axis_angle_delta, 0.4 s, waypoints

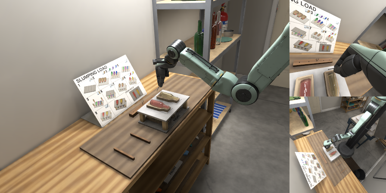R 695 -119 178, 10 7 -99, 70 -71 2, 0, tips 19 49 148, 23 61 150, 8 53 79, -13 50 71. Base. Camera 218 786 697, 47 -72 -50, -86 -50 -10

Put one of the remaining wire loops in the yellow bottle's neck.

position: -6.3 0.9 0.4; rotation: 0.37 -0.56 -0.74 29.1; thumb: 0.1 0.5 -0.1; index: 0.0 -0.5 -0.1; middle: 0.0 0.0 0.1; ring: 0.0 0.0 0.0
base: 0.0 0.0 0.0
